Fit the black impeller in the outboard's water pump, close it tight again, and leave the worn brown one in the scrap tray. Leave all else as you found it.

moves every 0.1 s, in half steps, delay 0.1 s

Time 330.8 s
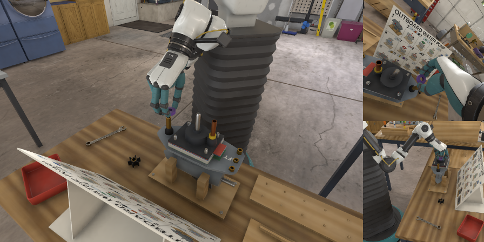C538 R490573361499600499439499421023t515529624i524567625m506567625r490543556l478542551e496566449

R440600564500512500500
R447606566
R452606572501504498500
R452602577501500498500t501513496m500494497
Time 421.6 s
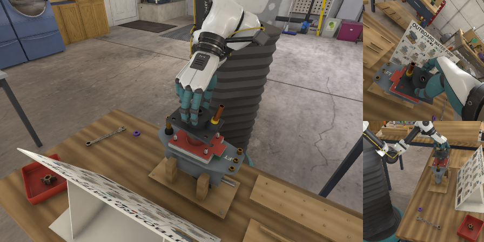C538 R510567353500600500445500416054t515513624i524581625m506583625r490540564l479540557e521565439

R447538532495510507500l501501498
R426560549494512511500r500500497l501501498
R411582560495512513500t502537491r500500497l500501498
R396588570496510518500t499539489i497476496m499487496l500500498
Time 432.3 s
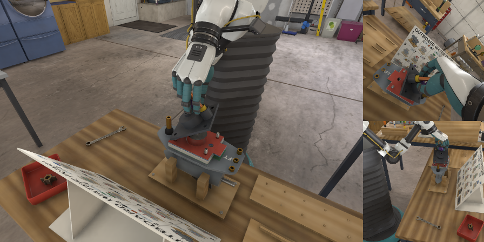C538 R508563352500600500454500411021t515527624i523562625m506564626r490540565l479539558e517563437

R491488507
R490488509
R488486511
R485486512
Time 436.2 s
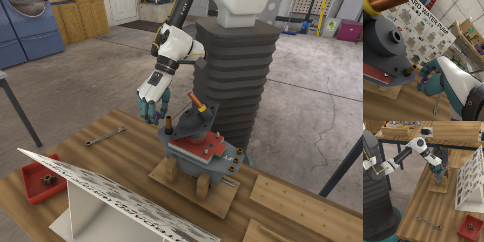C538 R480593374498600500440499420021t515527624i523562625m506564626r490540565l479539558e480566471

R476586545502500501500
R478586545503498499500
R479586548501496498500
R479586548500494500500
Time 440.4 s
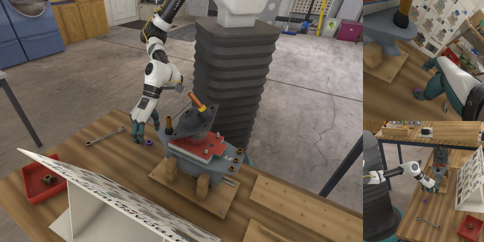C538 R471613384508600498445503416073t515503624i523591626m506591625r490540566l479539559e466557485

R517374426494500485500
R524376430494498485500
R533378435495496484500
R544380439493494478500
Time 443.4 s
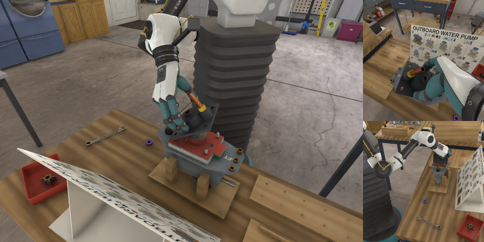C538 R505573354556582488455518413073t515503624i523591626m506591625r490540566l479539559e472558456

hold
Rt500506500i500496500m500495500
Rt500505500i500496500m500495500
Rt500505500i500496500m500495500
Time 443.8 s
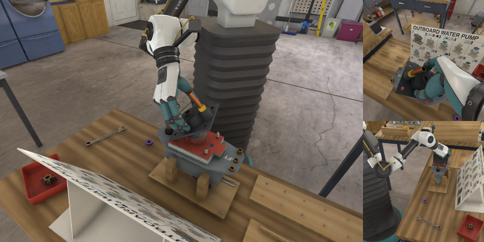C538 R505573354556582488455518413062t515509624i523586626m506586625r490540566l479539559e473558456

Rt500499500i500496500m500495500
Rt500499500i500496500m500501500
Ri500496500m500501500
Rt500501500i500501500m500499500
Rt501515499i500495499m500492499r500500499l500500499
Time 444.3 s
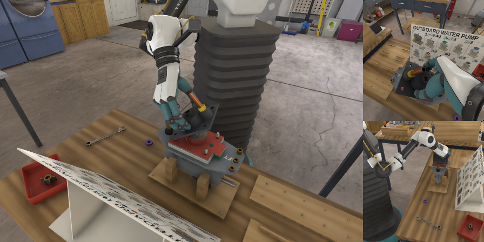C538 R505573354556582488455518413059t515508624i523582626m506584625r490540566l479539559e473558456

Rt502529496i499487498m500486497r500500497l500500498
Rt502537492i499482497m499482495l501500497
Rr500500497
Rt502537491i498481497m499480495r499500497l501501497
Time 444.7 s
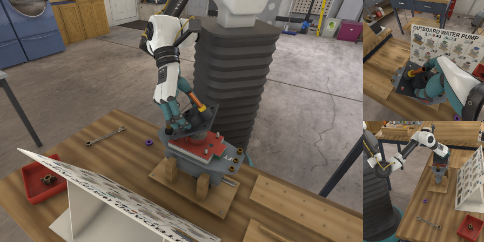C538 R505573354556582488455518413054t515512624i524581625m506582625r491540563l479539556e473558456

hold
Rr500500497l500500498
Rl500500498
Rr500501497l500500498
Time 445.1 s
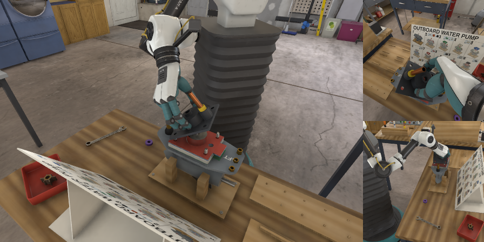C538 R505573354556582488455518413054t515512625i523580625m505581625r490540559l479539554e473558456

hold
hold
R501498503r500501499l500501499
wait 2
Rr499501499l500501499
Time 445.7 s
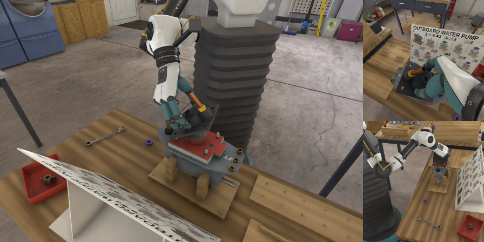C538 R505573354556582488455518413054t516512625i523580625m505581625r490542556l478541551e472558457

hold
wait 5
Rt500537490m501481495r500501500
R502496501
R502492501501500503500
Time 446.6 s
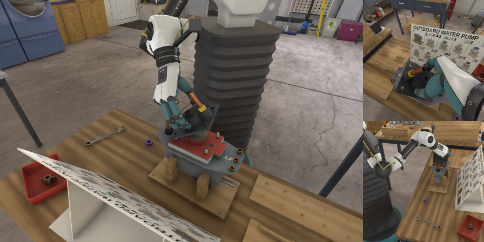C538 R505573354556582488455518413054t515512624i523580625m507582625r490543556l478541551e472558456

R502488501502502507500
R504488501503502510500
R506486500504504514500
R510486501504506518500
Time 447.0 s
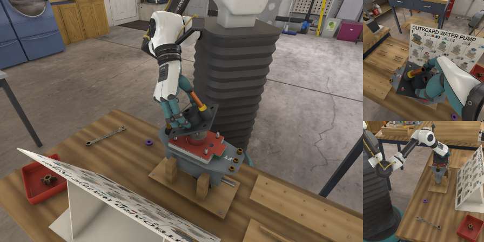C538 R505572354551585489453517414054t513512624i524580625m507582625r490543556l478541551e477560454

R511486499507506522500
R513486498507506523500
R511486498507506523500t504537491
R513486498507506523500
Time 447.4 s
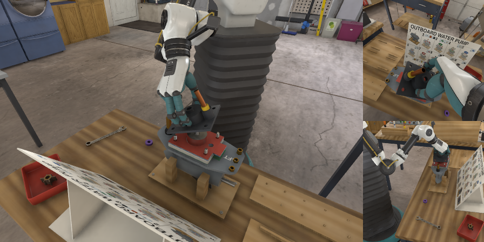C538 R506570354538592491447514416054t513512624i524580625m507582625r490543556l478541551e491564448

R511488498507506522500
R513490498509506522500
R513490498507508523500t505537491
R513490498507508523500
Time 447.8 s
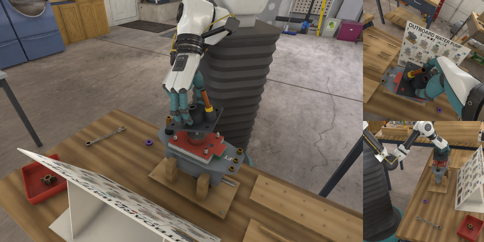C538 R508569353524597495442510419054t514512624i524580625m507582625r490543556l478541551e506565442

R513492498507506523500
R513492498509506522500
R513492498507506522500
R511494498505506521500
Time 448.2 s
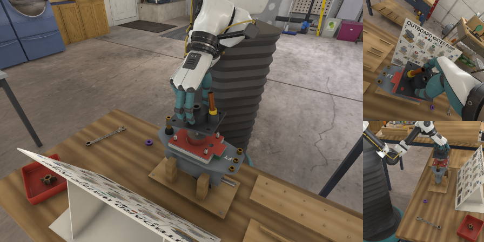C538 R509568353511599499438506422054t515512624i524580625m507581625r490543556l478541551e516565439

R509494499505504516500
R506496500503502510500
hold
hold
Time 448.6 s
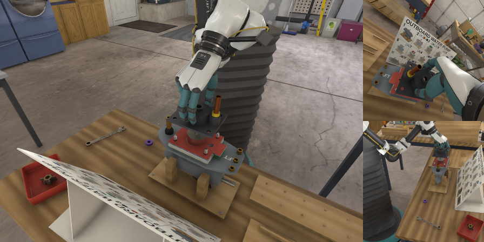C538 R510568352501600502435502424054t515512624i524580625m507581625r490543556l478541551e524563437

hold
hold
hold
R503494503
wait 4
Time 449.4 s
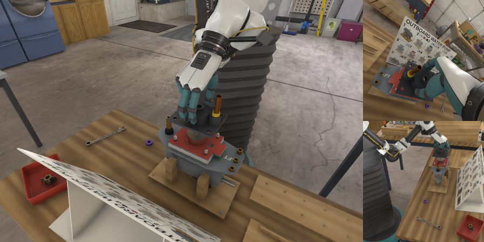C538 R510568352501600501435502424054t515512624i524580625m507581625r490543556l478541551e524563437

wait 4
R501496503498504499500
R501498504496506499500
R502502505
R503504503
R502506501500502500500
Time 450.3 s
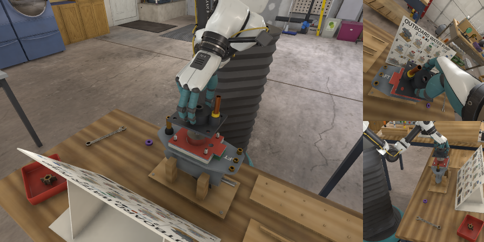C538 R510569352502600500433501425054t515512624i524580625m507581625r490543556l478541551e524564438

R501508503
R501508503
R501506503
R501502503
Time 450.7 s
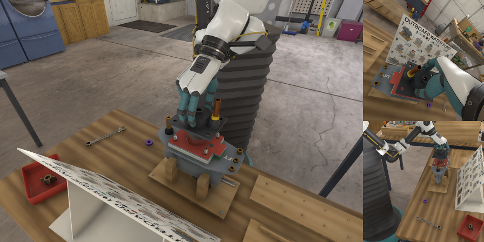C538 R510571352502600500433502426054t515512624i524580625m507581625r490543556l478541551e524564439

hold
Rt504537490
hold
hold
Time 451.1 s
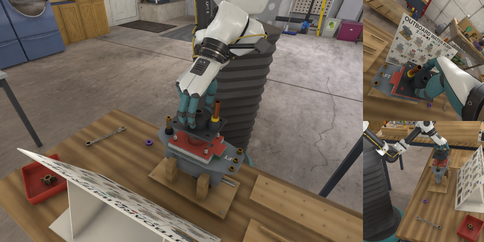C538 R510572352502600500433502426054t516512624i524580625m507581625r490543556l478541551e524565439

R501518503
R501540503498498499500
R502548505
R501536503497500501500
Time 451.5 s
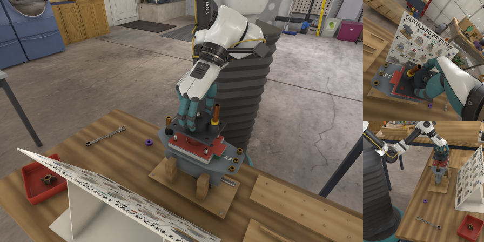C538 R510577352502600500433501426054t516512624i524580625m507581625r490543556l478541551e523566442

R503528503
R503526503
R503522503
R501520503
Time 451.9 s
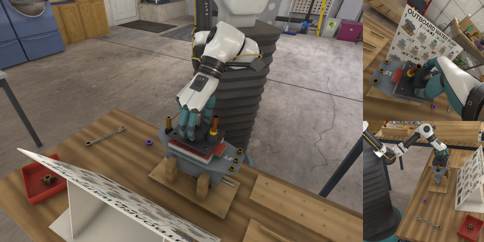C538 R510583352502600499433501426054t516512624i524580625m507582625r490543556l478541551e523568445

R501512503
hold
hold
Rt502528495i499486498m499486497
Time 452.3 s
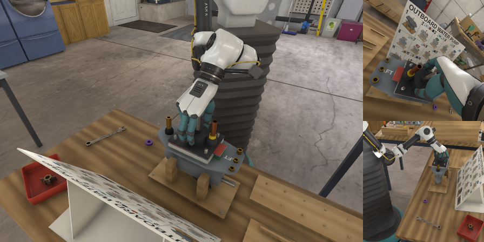C538 R510586352502600499433501426054t516512624i524580625m507582625r490543556l478541551e523568445

Rt500510499i500495499m500495499
Rt500499500i500501500m500501500
Rt500497500i500503500m500503500
R501498503t500495500i499505500m500504500
Rt500489500i499511500m500511500r500498503l500499504
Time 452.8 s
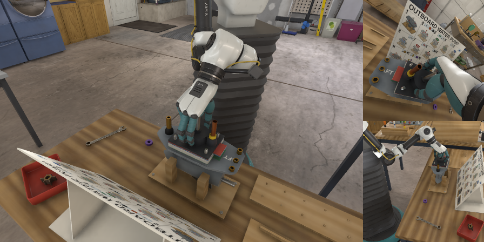C538 R510586352502600499433501426060t516509624i524583625m507584625r490543556l478541551e523568445

Rt499493500i500507500m500507500r500499503l500499503
Rt499497500i500503500m500502500r500498506l501498505
Rt499501500r500500504l501500503
Rt500502500i500499500r500500504l500500503
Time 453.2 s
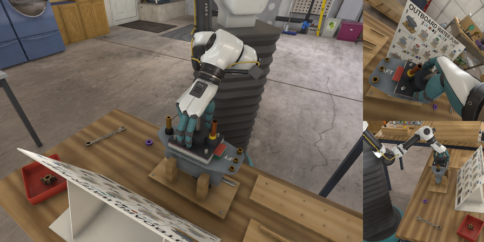C538 R510586352502600499433501426075t515501624i524591625m507592625r490541560l478540554e523568445

Rr500500502l500500503
Rt500501500r500500502l500500502
hold
Rr500499501l501500501
R501482503r500499501
R501454503
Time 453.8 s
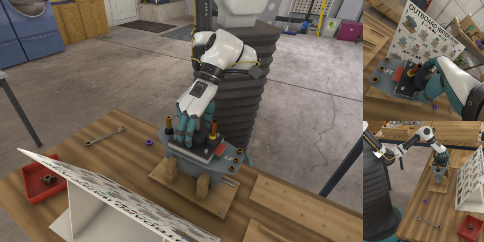C538 R510586352502600499433501426073t515503624i524590625m507590625r490541565l478540559e523568445

R502424501r500500501l500499500
R502406501
R501414503
R499436504
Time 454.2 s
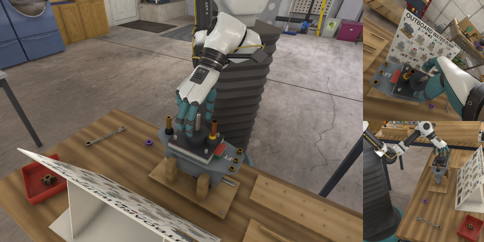C538 R510573352502600499433500426072t515503624i524590625m507590625r490541566l478539559e524565439

R488470511499500502500t500513500i500488500m500488500
R470504519499502504500
R448534535497502509500t500512500i500488500m499488500
R426556549495502513500t500504500i500498500m499498500
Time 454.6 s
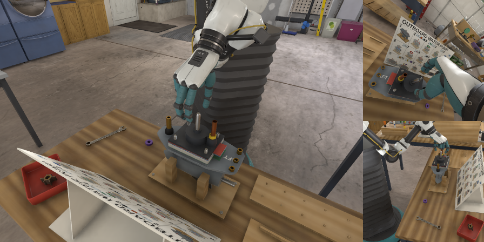C538 R507569354500600498432499426051t515514624i524579625m507580625r490541566l478539559e519566441

R414568559497500516500t501514498i499493499m500493498r500500498l501501498
R408572565498496518500t500501500i500498500m500498500r500499500l501500500
R411578569500494517500t501513498i500491499m500491499r500500498l500500499
R418584573502490518500t499495501i501501501m500501501r500500501l500500501
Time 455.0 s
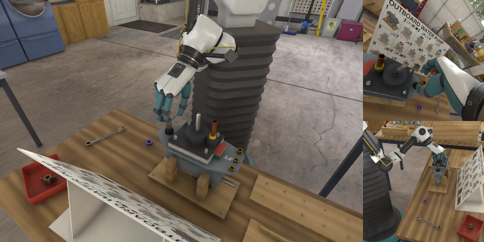C538 R490582365490599496434490426037t516522624i523574625m506574625r490540565l479539559e501571459

R430592573504488512500l500500501
R441600573506486506500
R452606572506488500500i500502500
R459610575506488494500
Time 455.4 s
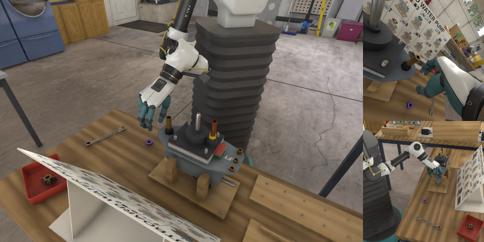C538 R476600379483599498441489420041t515519625i524575626m506575625r490540566l479539559e484569480

R464610574506490487500
R468606574504490482500
R473596565501492479500
R483578549498496480500
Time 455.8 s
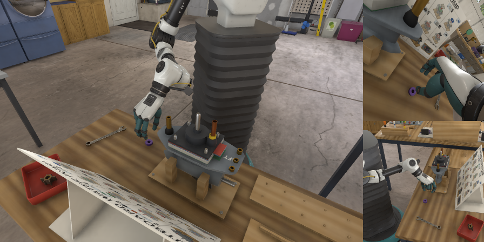C538 R469621393492600501446496416042t515518625i524575626m506575625r490540566l479539559e474562494

R491548526498498487500
R499522510
R502504501501500498500
hold
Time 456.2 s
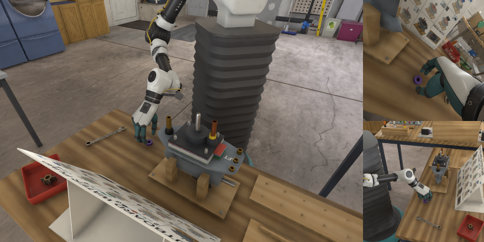C538 R468630398500600500447500415042t515518625i524575626m506575625r490540566l479539559e472560496

hold
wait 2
R501498496
R502498494
hold
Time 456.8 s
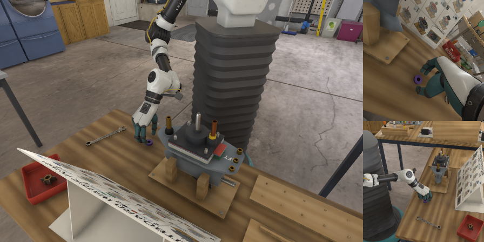C538 R468630398500600500447500415042t515518625i524575626m506575625r490540566l479539559e472560496

R503498497
hold
hold
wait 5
R503508499
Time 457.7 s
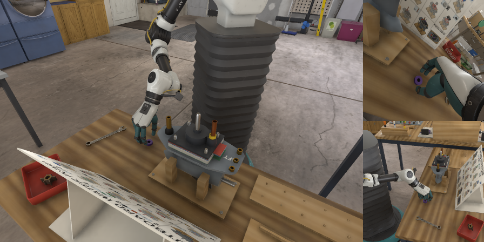C538 R468630397500600500447500415042t515518625i524575626m506575625r490540566l479539559e473561496

R503518499
R503524499
R500522500
R502514501
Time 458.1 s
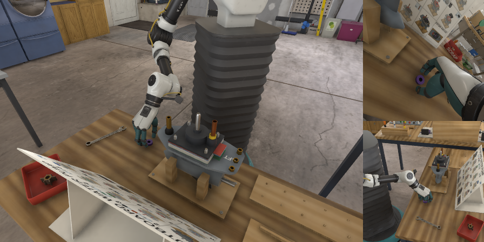C538 R468634397500600500447500415042t515518625i524575626m506575625r490540566l479539559e475563495

Rt500506500i500494500m500495500
R503500499
R503500499500500500500t500506500i500494500m500495500
Rt500505500i500493500m500495500
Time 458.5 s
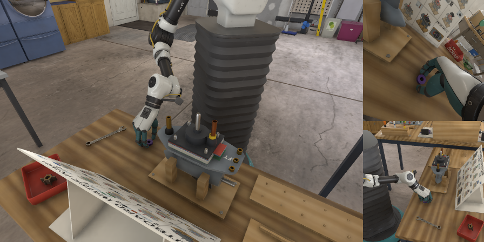C538 R468635397500600500447500415033t515522625i524570626m506570625r490540566l479539559e476563495

Rt500505500m500495500
Rt501503499i500498499m500499499
Rt502519495i499491497m500492497r500500499l500500499
Rt502517496i499493498m500493498r500500497l501500497
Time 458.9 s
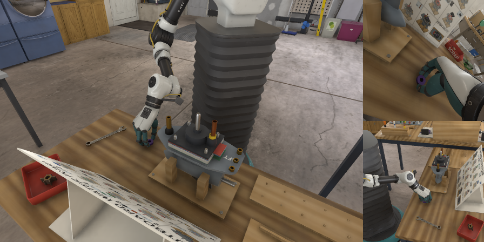C538 R468635397500600500447500415024t515526624i524565625m506566624r490540566l478539559e476563495

Rt502521494i498489497m500491497
Rt502525492i498487496m499489496r500500497l501501497
Rt502522493i498489497m499490496r500500497
Rt502519495i499490498m500492497l501501498
